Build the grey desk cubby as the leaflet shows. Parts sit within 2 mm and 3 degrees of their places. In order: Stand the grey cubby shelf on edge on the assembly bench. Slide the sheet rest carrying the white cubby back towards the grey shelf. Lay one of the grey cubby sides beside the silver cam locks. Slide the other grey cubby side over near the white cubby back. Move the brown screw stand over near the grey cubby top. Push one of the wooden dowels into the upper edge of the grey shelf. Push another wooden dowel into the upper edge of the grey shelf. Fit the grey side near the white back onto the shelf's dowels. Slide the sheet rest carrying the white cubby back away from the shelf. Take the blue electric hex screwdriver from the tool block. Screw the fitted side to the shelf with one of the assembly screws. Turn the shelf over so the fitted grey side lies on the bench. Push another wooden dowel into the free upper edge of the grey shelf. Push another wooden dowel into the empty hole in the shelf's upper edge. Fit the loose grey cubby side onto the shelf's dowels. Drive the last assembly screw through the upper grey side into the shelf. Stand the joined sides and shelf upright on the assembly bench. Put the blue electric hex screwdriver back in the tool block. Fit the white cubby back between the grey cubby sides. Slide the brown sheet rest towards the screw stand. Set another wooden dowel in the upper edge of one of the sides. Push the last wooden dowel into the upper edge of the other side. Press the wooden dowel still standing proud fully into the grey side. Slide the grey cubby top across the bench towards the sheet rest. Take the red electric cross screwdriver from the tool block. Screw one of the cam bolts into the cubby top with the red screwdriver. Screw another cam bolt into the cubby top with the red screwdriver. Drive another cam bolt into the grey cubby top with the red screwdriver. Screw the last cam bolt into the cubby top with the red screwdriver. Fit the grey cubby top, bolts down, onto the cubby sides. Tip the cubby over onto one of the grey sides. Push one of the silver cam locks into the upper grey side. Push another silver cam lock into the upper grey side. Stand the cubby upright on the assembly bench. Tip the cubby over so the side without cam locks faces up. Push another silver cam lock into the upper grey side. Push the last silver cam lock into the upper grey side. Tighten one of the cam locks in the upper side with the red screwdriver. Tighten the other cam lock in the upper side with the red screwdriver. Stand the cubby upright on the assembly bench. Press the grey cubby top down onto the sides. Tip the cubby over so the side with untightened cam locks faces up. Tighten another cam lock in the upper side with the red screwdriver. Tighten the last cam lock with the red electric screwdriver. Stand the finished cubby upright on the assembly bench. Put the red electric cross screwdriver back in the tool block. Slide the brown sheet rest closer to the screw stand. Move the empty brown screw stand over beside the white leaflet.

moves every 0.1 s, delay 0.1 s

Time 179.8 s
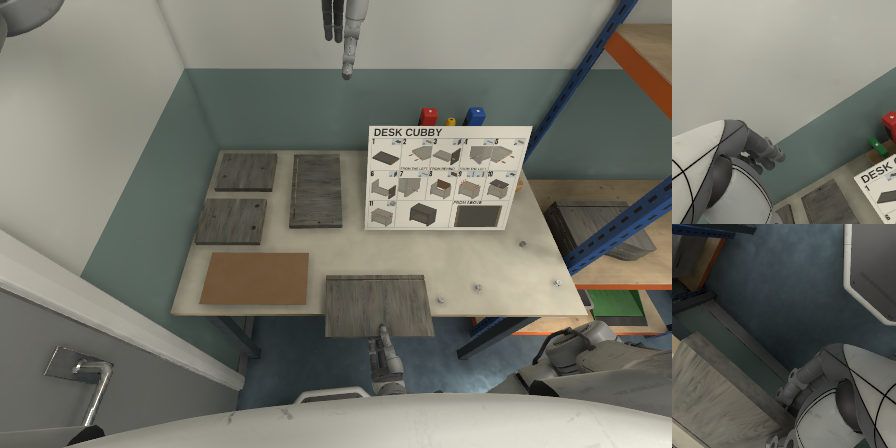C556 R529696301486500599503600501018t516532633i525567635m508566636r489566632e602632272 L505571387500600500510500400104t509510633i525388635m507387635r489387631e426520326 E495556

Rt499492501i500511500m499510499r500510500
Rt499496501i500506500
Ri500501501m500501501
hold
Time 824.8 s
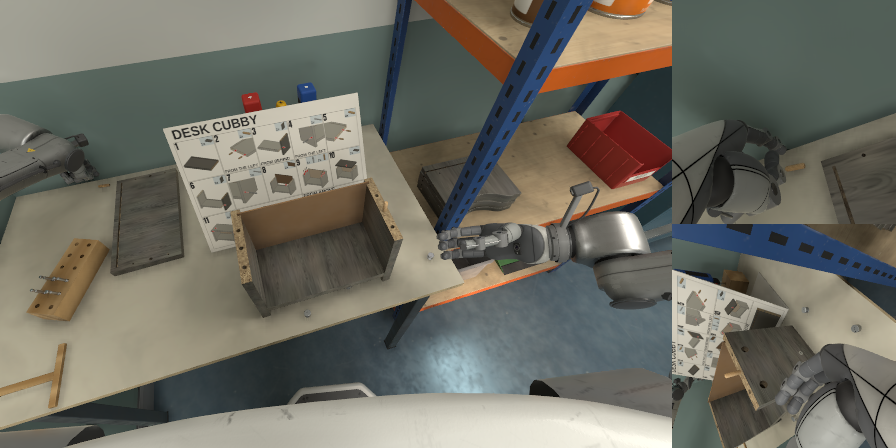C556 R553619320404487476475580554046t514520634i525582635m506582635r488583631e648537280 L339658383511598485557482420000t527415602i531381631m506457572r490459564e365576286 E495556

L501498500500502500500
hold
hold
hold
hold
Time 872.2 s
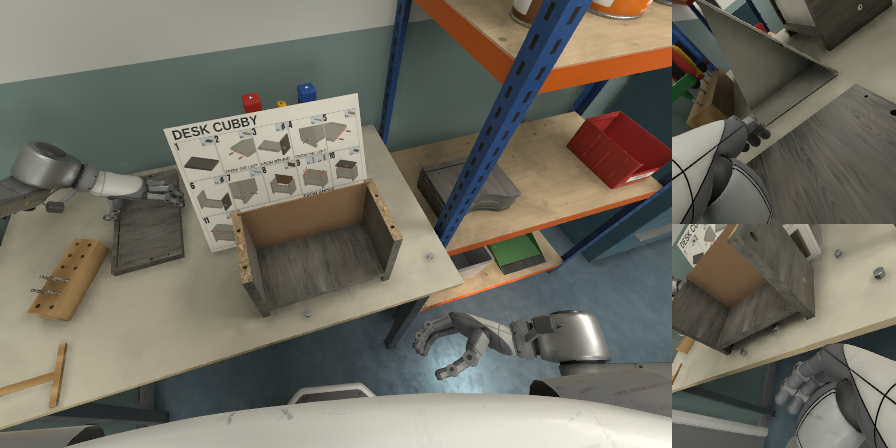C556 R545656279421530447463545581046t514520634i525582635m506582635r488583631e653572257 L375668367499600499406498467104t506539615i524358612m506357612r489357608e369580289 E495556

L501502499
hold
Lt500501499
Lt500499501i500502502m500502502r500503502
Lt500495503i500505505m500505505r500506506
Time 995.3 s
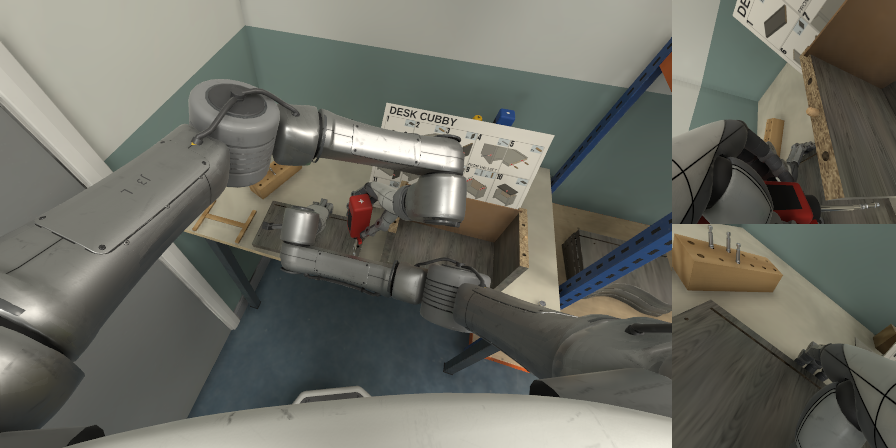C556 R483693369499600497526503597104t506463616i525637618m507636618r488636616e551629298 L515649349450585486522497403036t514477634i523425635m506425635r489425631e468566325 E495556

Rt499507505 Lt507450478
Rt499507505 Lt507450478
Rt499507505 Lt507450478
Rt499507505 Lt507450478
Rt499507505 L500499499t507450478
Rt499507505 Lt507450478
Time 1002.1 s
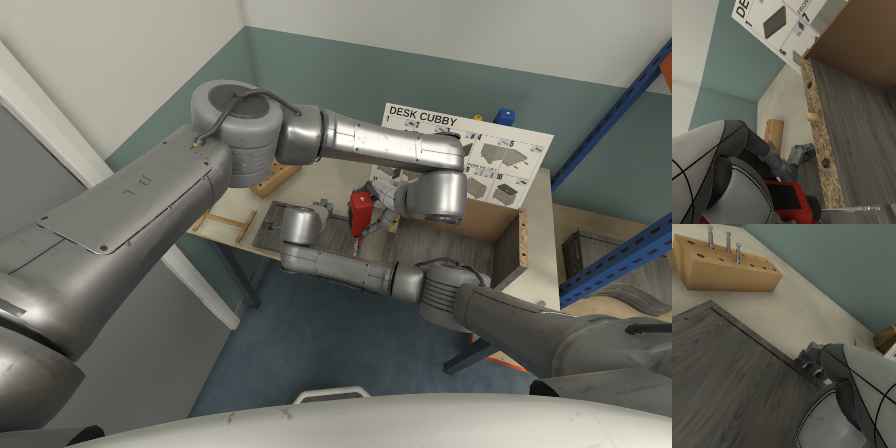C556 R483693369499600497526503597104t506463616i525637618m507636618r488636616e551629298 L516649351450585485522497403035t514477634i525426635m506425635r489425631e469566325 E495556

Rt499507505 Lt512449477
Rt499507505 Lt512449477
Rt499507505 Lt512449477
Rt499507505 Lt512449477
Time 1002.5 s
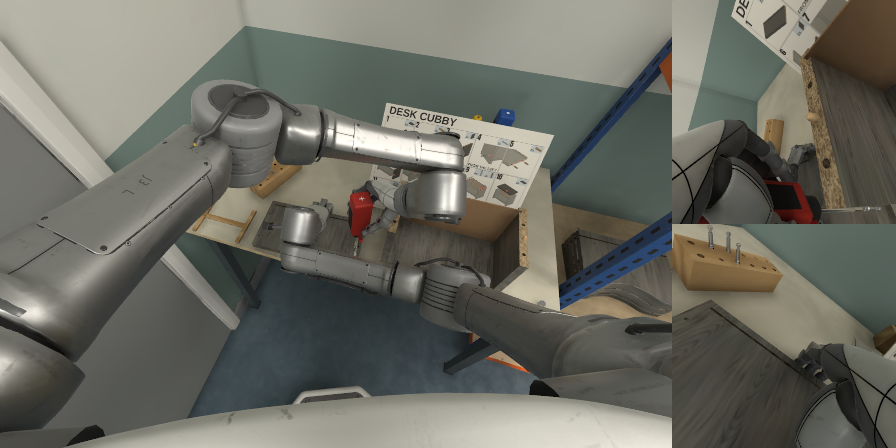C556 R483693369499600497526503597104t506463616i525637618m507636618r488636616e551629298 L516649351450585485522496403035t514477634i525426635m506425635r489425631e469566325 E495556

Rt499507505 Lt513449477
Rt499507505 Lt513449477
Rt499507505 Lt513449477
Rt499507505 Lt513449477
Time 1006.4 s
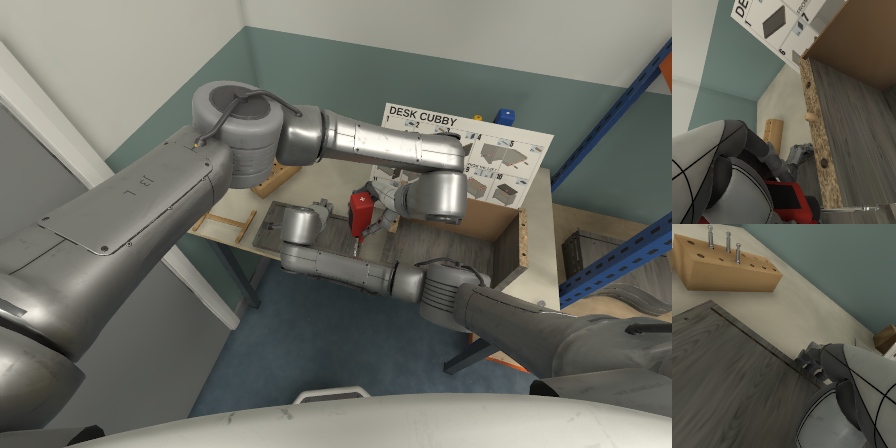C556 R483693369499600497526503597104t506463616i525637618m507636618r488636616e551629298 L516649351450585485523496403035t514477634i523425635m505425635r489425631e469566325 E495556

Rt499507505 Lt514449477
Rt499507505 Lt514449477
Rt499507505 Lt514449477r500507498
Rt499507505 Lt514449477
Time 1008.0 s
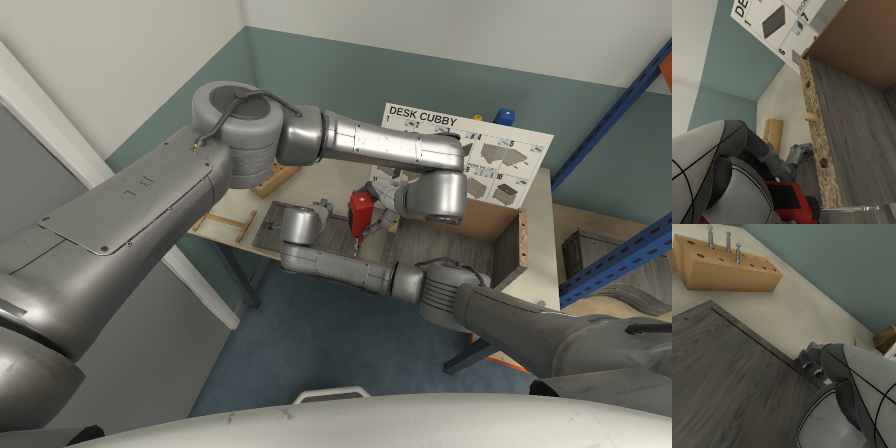C556 R483693369499600497526503597104t506463616i525637618m507636618r488636616e551629298 L516649350450585485523496403035t514477634i523425635m505425635r489426631e469566325 E495556

Rt499507505 Lt514449477
Rt499507505 Lt514449477
Rt499507505 Lt514449477
Rt499507505 Lt514449477
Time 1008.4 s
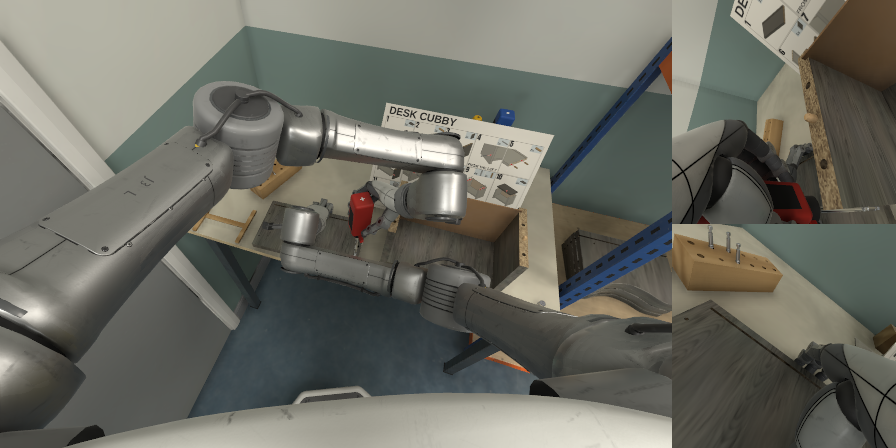C556 R483693369499600497526503597104t506463616i525637618m507636618r488636616e551629298 L516649351450585485523496403035t514477634i523425635m506425635r489426631e469566325 E495556

Rt499507505 Lt514449477
Rt499507505 Lt514449477
Rt499507505 Lt514449477
Rt499507505 Lt514449477
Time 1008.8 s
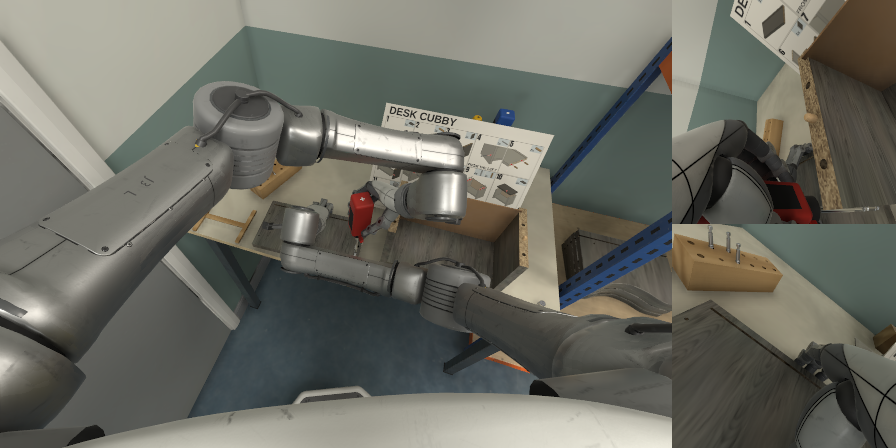C556 R483693369499600497526503597104t506463616i525637618m507636618r488636616e551629298 L516649351450585485523496403035t514477634i523425635m506425635r489426631e469566325 E495556

Rt499507505 Lt514449477
Rt499507505 Lt514449477
Rt499507505 Lt514449477
Rt499507505 Lt514449477
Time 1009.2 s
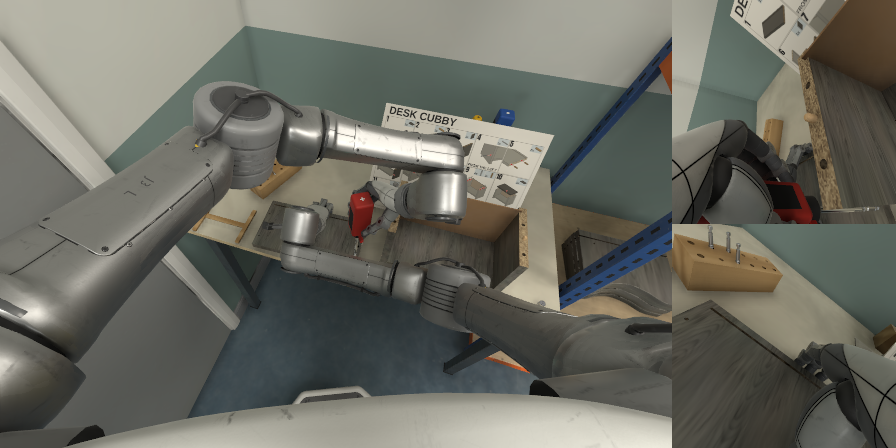C556 R483693369499600497526503597104t506463616i525637618m507636618r488636616e551629298 L516649351450585485523496403035t514477634i523425635m506425635r489426631e469566325 E495556

Rt499507505 Lt514449477
Rt499507505 Lt514449477
Rt499507505 Lt514449477
Rt499507505 Lt514449477
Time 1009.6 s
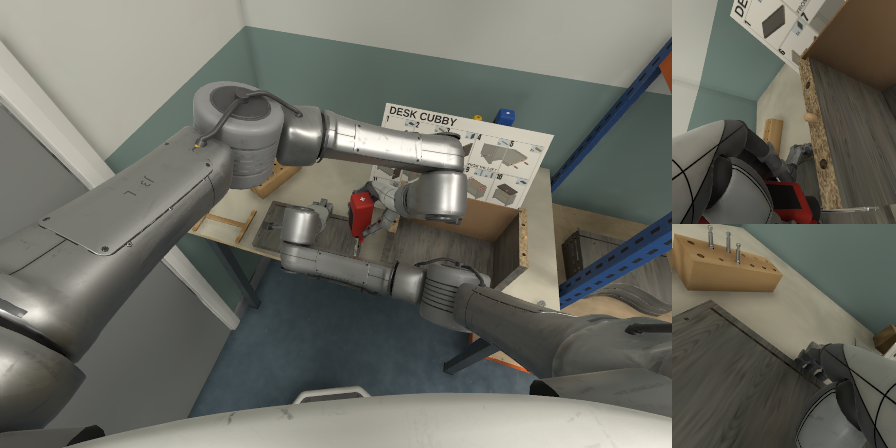C556 R483693369499600497526503597104t506463616i525637618m507636618r488636616e551629298 L516649351450585485523496403035t514477634i523425635m506425635r489426631e469566325 E495556

Rt499507505 Lt514449477
Rt499507505 Lt514449477
Rt499507505 Lt514449477
Rt499507505 Lt514449477
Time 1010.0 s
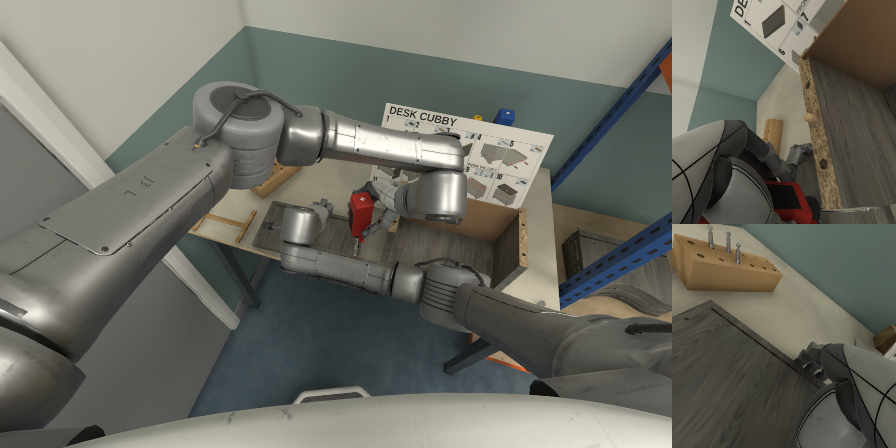C556 R483693369499600497526503597104t506463616i525637618m507636618r488636616e551629298 L516649351450585485523496403035t514477634i523425635m506425635r489426631e469566325 E495556

Rt499507505 Lt514449477
Rt499507505 Lt514449477
Rt499507505 Lt514449477
Rt499507505 Lt514449477
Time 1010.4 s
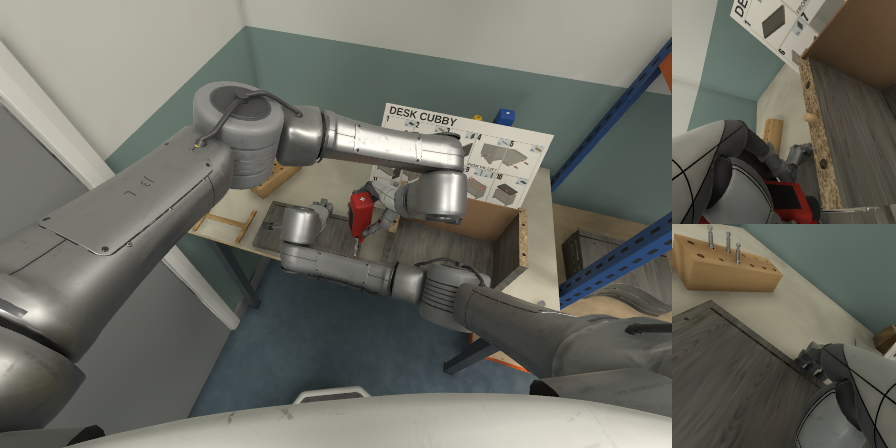C556 R483693369499600497526503597104t506463616i525637618m507636618r488636616e551629298 L516649351450585485523496403035t514477634i523425635m506425635r489426631e469566325 E495556

Rt499507505 Lt514449477
Rt499507505 Lt514449477
Rt499507505 Lt514449476
Rt499507505 Lt515449476
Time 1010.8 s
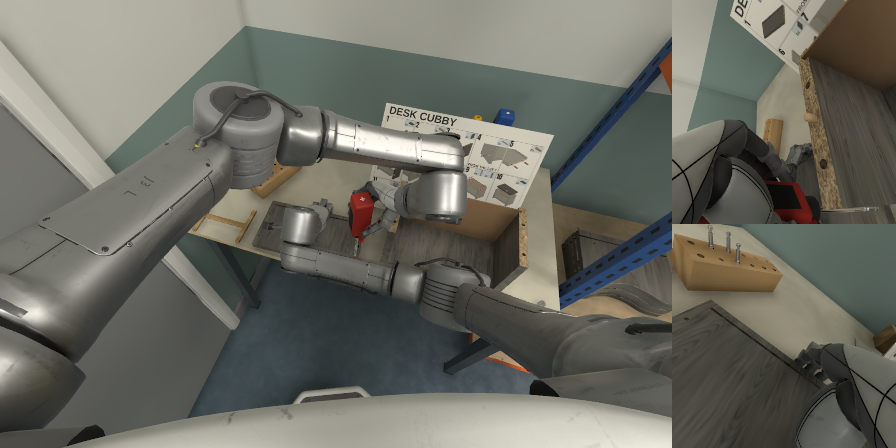C556 R483693369499600497526503597104t506463616i525637618m507636618r488636616e551629298 L516649351450585485523496403035t514477634i523425635m506425635r489426631e469566325 E495556

Rt499507505 Lt515449477
Rt499507505 Lt515449477
Rt499507505 Lt515449477
Rt499507505 Lt515449477
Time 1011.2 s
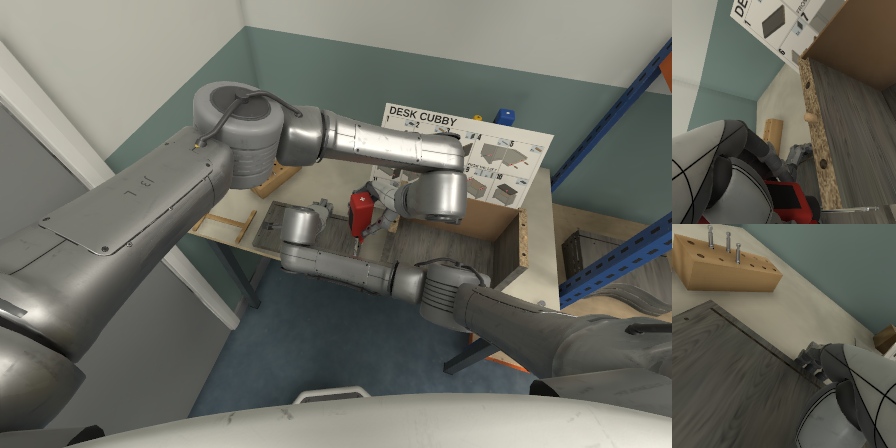C556 R483693369499600497526503597104t506463616i525637618m507636618r488636616e551629298 L516650351450585485523496403035t514477634i523425635m506425635r489425631e469566325 E495556

Rt499507505 Lt515449477
Rt499507505 Lt515449477
Rt499507505 Lt515449477m499516493
Rt499507505 Lt515449477
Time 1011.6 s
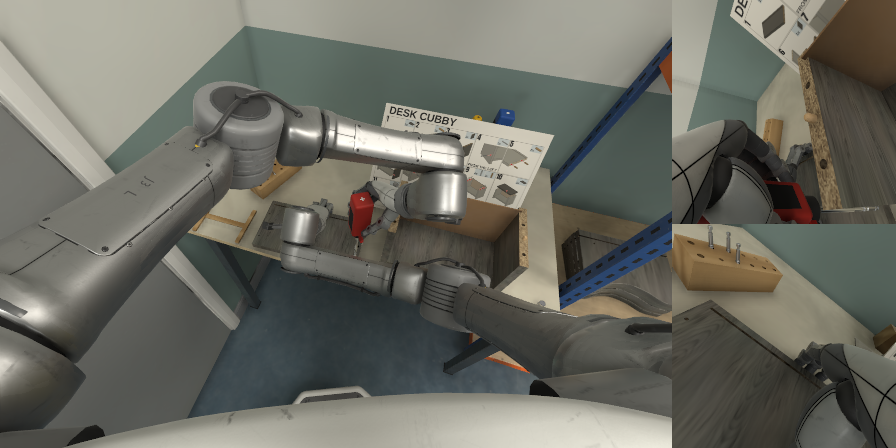C556 R483693369499600497526503597104t506463616i525637618m507636618r488636616e551629298 L516650351450585485523496403035t514477634i523425635m506425635r489425631e469566325 E495556

Rt499507505 Lt515449477
Rt499507505 Lt515449477m500516494r500506499
Rt499507505 Lt515449477
Rt499507505 Lt515449477
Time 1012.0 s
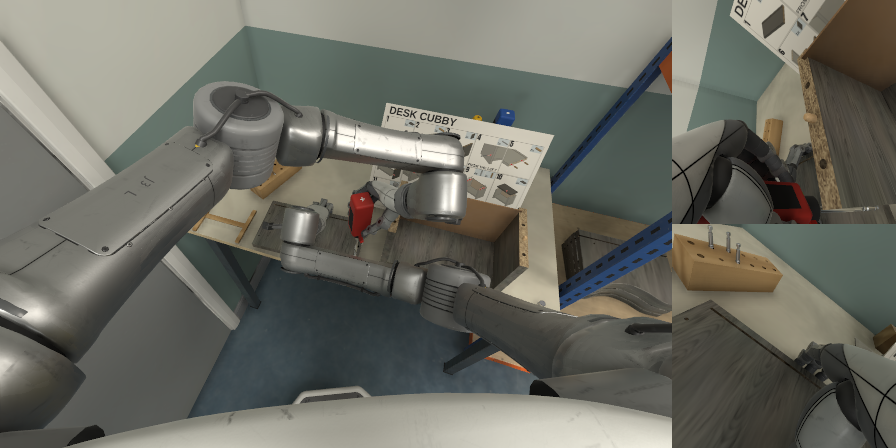C556 R483693369499600497526503597104t506463616i525637618m507636618r488636616e551629298 L516650351450585485523496403035t514477634i523425635m505425635r489426631e469566325 E495556

Rt499507505 Lt515450477r500507498
Rt499507505 Lt515450477
Rt499507505 Lt515448475i499531487
Rt499507505 L499503499t515444472i499534486m501518493r500508498
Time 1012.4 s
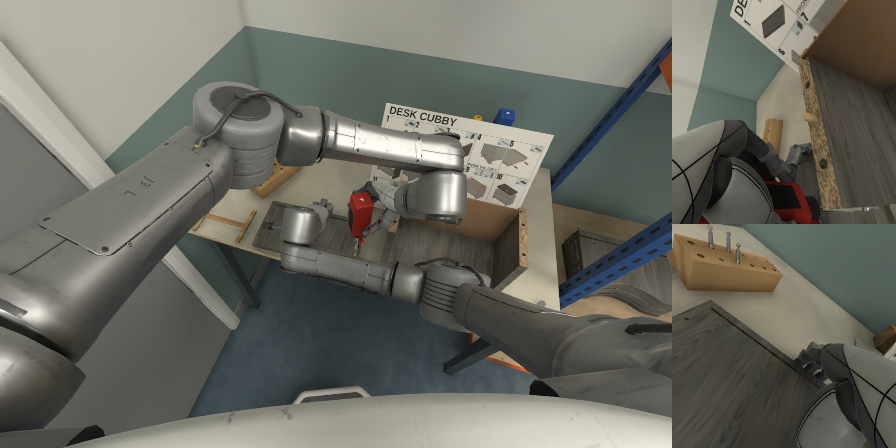C556 R483693369499600497526503597104t506463616i525637618m507636618r488636616e551629298 L516650351450585485523496403035t514477634i523425635m505425635r489426631e469566325 E495556

Rt499507505 L499505499t515444471i498534485m501518492
Rt499507505 L499506499t515444470
Rt499507505m499498501 L498506500t515444470i503534486
Rt499507505 Lt515444471i502534486
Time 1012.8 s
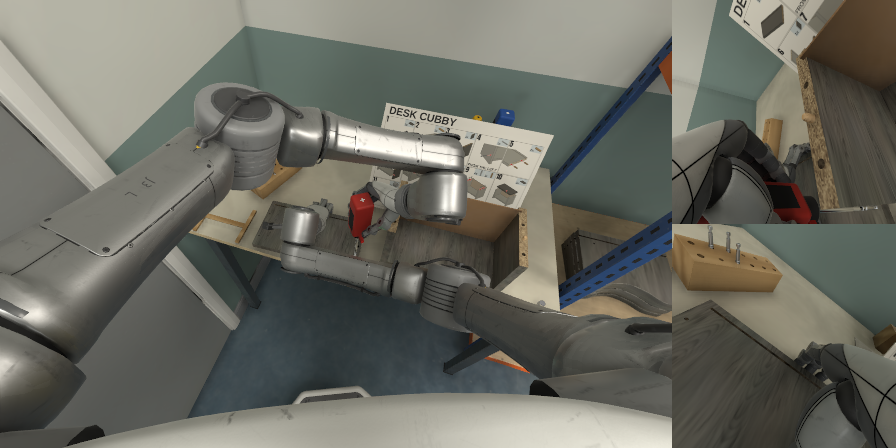C556 R483693369499600498526503597104t506463616i525637618m507636618r488636616e551629298 L516650351450585485523496403035t514477634i520425635m505426635r488426631e470567325 E495556

Rt499507505 Lt515444471
Rt499507505 L497506500t514444471
Rt499507505 L497507500t514444471
Rt499507505m500498501 Lt508444472i503533487m501517493r501508498
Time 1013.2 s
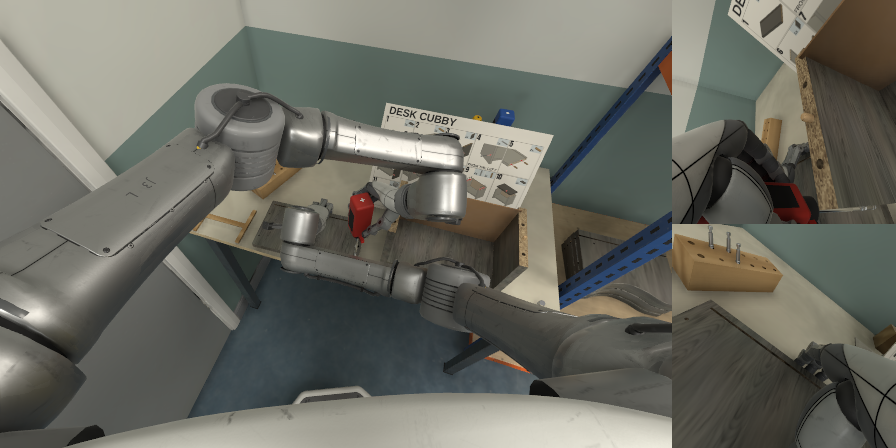C556 R483693370499600497526503597104t506463616i525637618m506636618r488636616e551629298 L516650351450585484523496403035t514476634i518425635m505426635r488427631e470567325 E495556

Rt499507505 L498507499t508444472
Rt498507505 Lt508444472
Rt498507505 L498507499t508444472
Rt498507505 Lt508444472
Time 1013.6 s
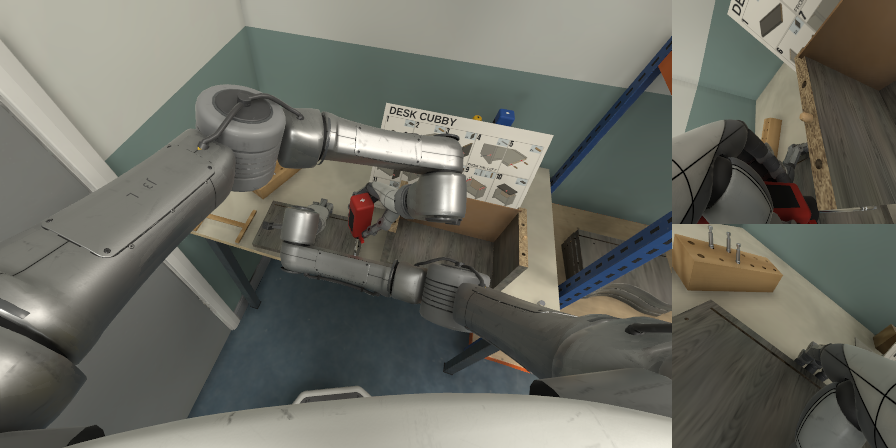C556 R483693370499600497526503597104t506463616i525637618m506636618r488636616e551629298 L516651351450585484523496403035t514476634i520425635m505426635r489427631e470567325 E495556

Rt498507505 Lt508444472
Rt498507505 L498507499t508444472
Rt498507505 Lt508444472
Rt498507504 L498507499t508444472
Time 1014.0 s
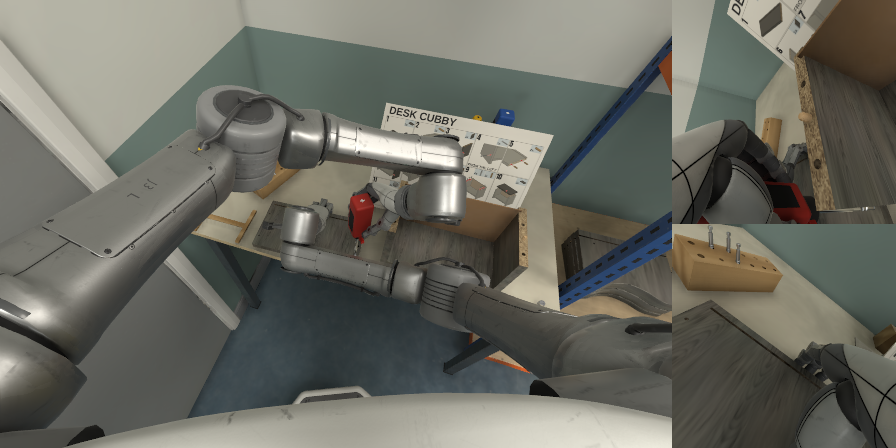C556 R483693370499600497526503597104t506463617i525637618m506636618r488636616e551629298 L516651351450585485523496403035t514476634i520425635m505426635r489427631e470567325 E495556

Rt498507504 Lt508445472
Rt498507504 L497507500t508445472
Rt498507505 Lt508445472
Rt498507505 Lt508445472
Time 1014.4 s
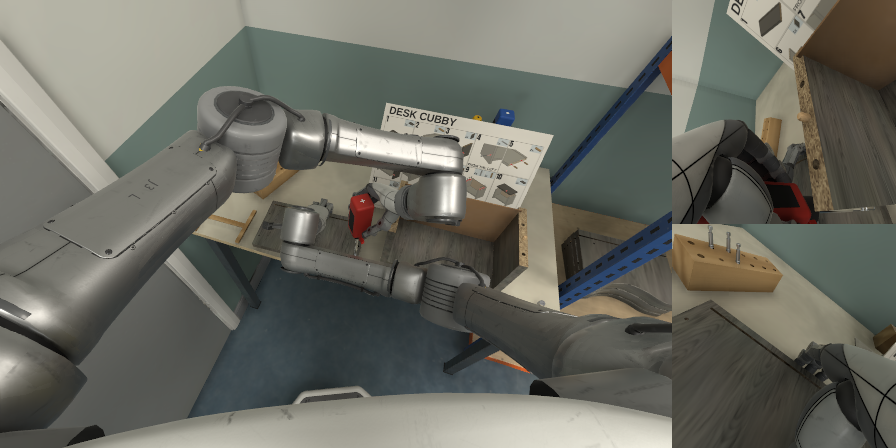C556 R483693370499600497526503597104t506463616i525637618m506636618r488636616e551629298 L516651351450585484523496403035t514476633i520425635m505426635r489427631e470568325 E495556

Rt498507505 Lt508445472
Rt498507505 L498506499t508445472
Rt498507505 Lt508445472
Rt498507505 L498506499t508445472
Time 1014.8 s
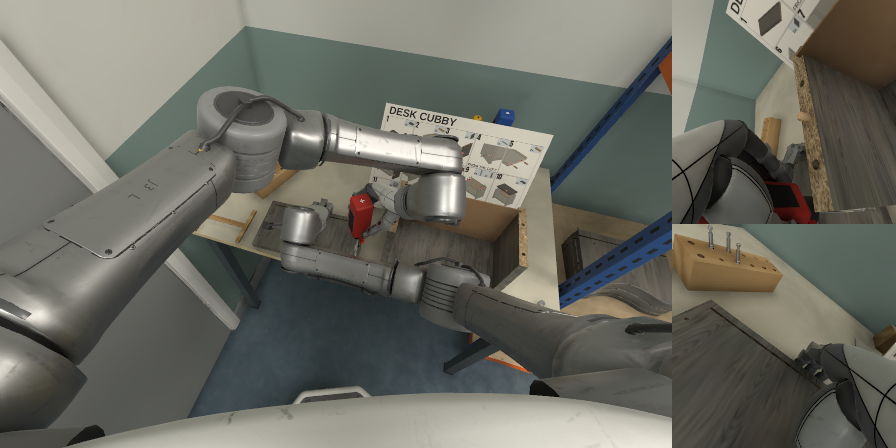C556 R483693370499600497526503597104t506463616i525637618m506636618r488636615e551629298 L516651351450585484523496403035t514476633i520425635m505425635r489427631e470568325 E495556

Rt498507505 Lt508445472
Rt498507504 L498507499t508445472
Rt498507504 Lt508445472
Rt498507504 L498506499t507446474i502533487m501517494
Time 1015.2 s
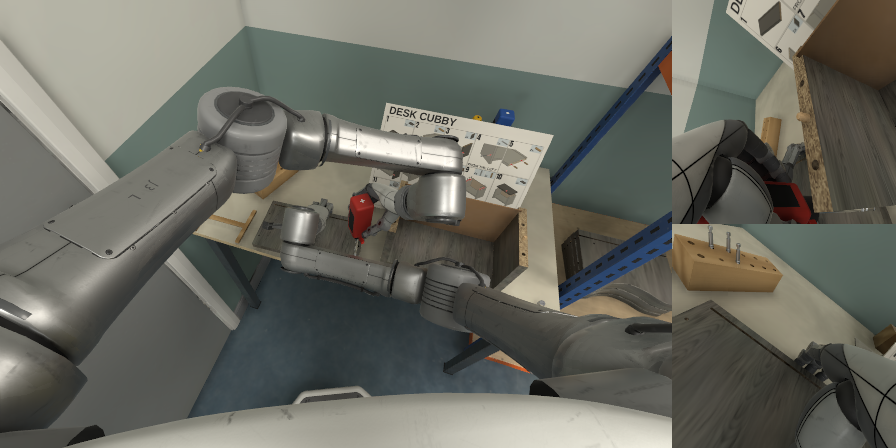C556 R483693370499600497526503597104t506463617i525637618m506636618r488636615e551629298 L516651351450585484524496403035t514476633i520425635m505425635r489427631e470568325 E495556

Rt498507505 L497502499t507448476i502532488m501516494e496504501
Rt498507505 L498497499t507449476i499531488e494504501
Rt498507505 L498492498t507449476i491528489
Rt498508505 L498483499t507450477
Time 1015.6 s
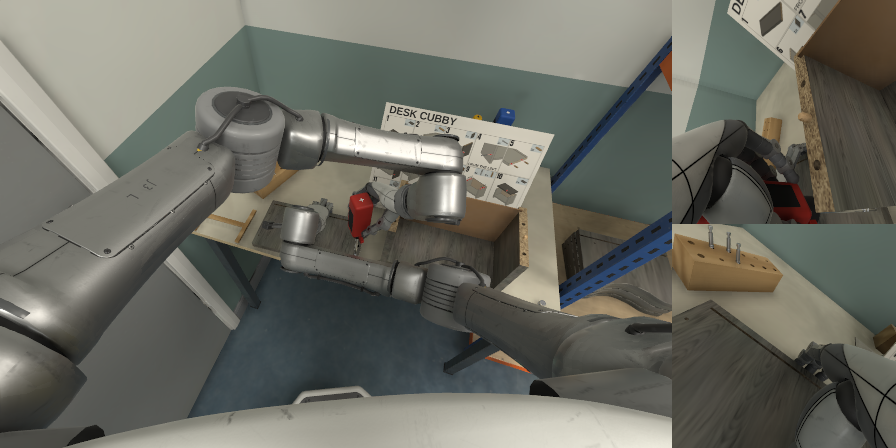C556 R483693369499600497526503597104t506463616i525637618m506636618r488636616e551629298 L516651351450585485523496403034t514476633i529426635m506425636r489426632e469568325 E495556

Rt498508505 L497472500t507450477e495479506
Rt498508505 L493466508500499498500t507450478e490474508
Rt498507505 L484468523500498494500t507451478
Rt498507505 L474473537500496491500t507451478
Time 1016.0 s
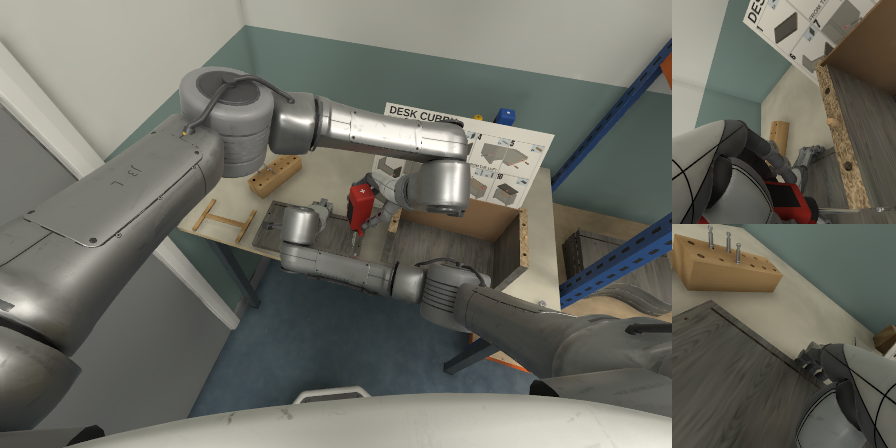C556 R483693369499600497526503597104t506463616i525637618m506636618r488636616e551629298 L515642352451586486523497403035t514476634i527425636m506425636r489426632e466561327 E495556

Rt498507505 L469476542500496489500t507451478i495529489r500508498
Rt498507505 L468478542501496490500t507451478
Rt498508505 L467480540501497492500t506451478
Rt498508505 L464484539502497494500t506451478
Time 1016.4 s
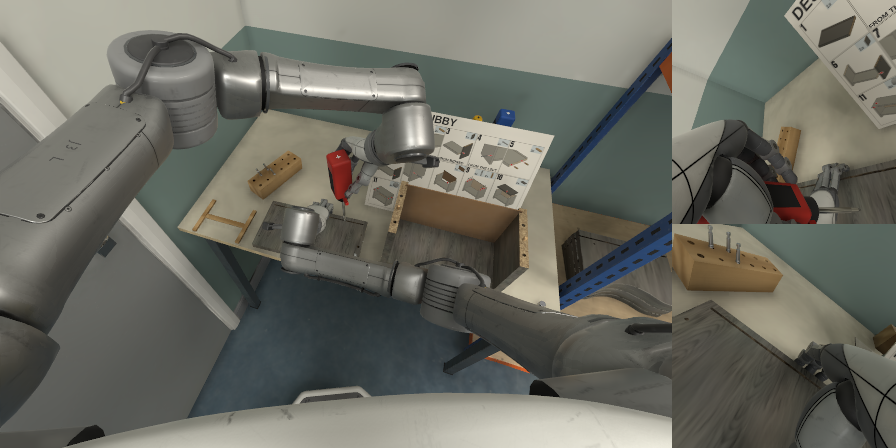C556 R483694369499600497526503597104t506462616i525637618m506636618r488636616e552629297 L504633368464592484527493404035t514476634i528426636m506425636r488426632e450554330 E495556

Rt498508505m501499501 L461489537502498497500t506451478
Rt498507505 L458494535503499499500t506451478e471500499
Rt498507505e498501501 L457497533504499502500t506451478
Rt498507505m500498500 L456499531504500503500t506451478
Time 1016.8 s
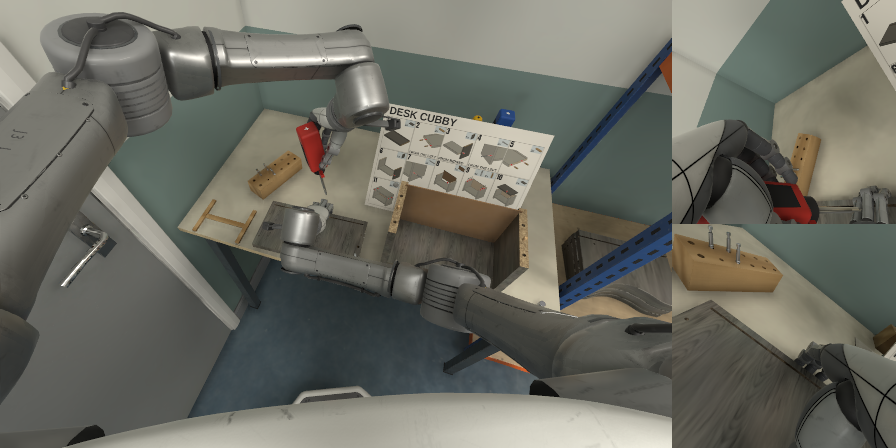C556 R483694369499600497526503597104t506463616i525637618m507636619r488636616e551629297 L489629383470594485529494405035t514476634i528426636m506425636r488426632e436551330 E495556

Rt498507505 L457501530504500504500t506451478
Rt498508505 L456500531504500503500t506451478
Rt498508505 L455502530503501503500t506451478
Rt498508505 L454503529502502502500t506451478
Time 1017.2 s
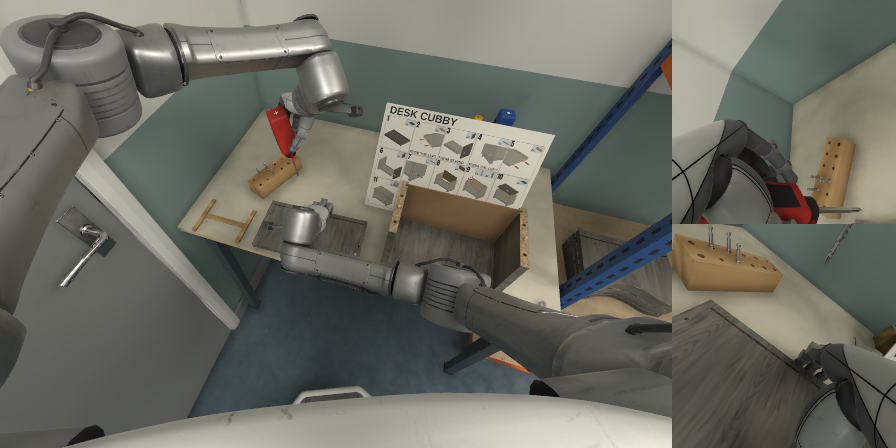C556 R483693369499600497526503597104t506462616i525637618m507636618r488636616e552629297 L470628397466593489530500405035t514476634i528426636m506425636r488426632e428550329 E495556

Rt498507505 L454504528502503501500t506451478
Rt498507505 L455506526501504500500t506451478
Rt498507505 L457507523500504499500t506451478
Rt498507505 L461507521499504498500t506451478
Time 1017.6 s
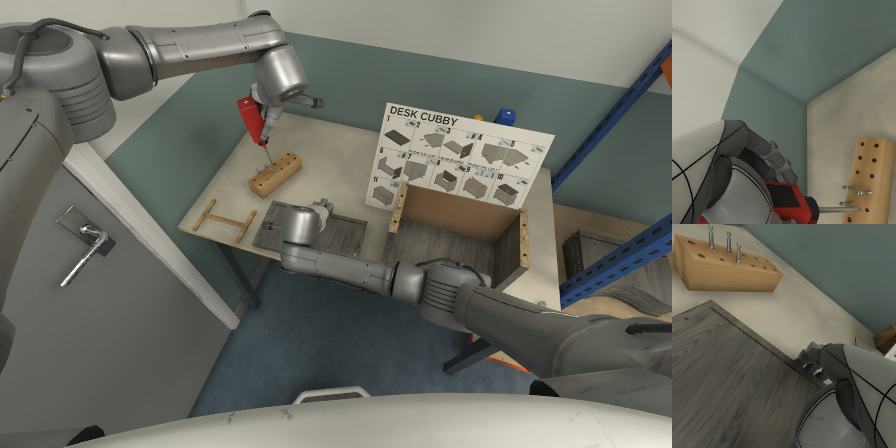C556 R483693369499600497526503597104t506463616i525637618m507636618r488636616e552629297 L451631409464593492526502403035t514476634i528426636m506425636r488426632e420552328 E495556

Rt498508505 L468507517499504499500t506451478
Rt498508505 L476507513500504499500t506451478
Rt498508505 L487509508t506451479
Rt498507505 L494512504500501500500t506451478
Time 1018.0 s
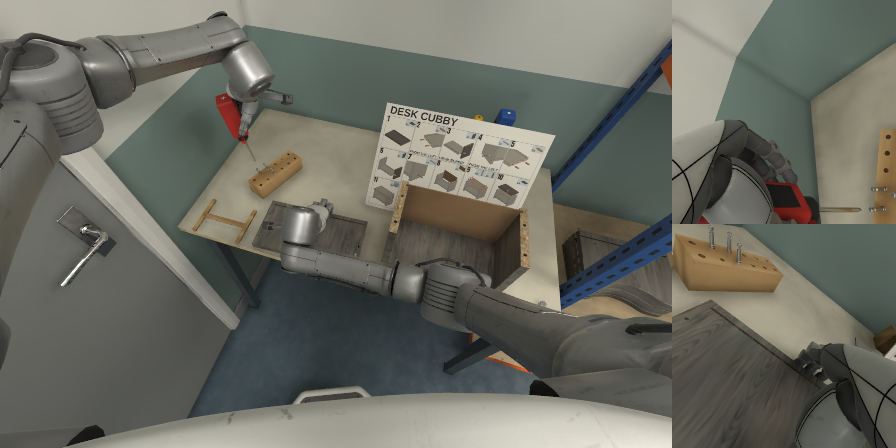C556 R484693369499600497526503597104t506463616i525637618m507636618r488636616e552629297 L437634417465593492521500402035t514476634i528426636m506425636r488426632e415555326 E495556

Rt498507505 L500513501500501500500t506451478
Rt498507505 L502510500t507451478
Rt498508505 L502505498t506451478r501509497
Rt498508505 Lt507451478
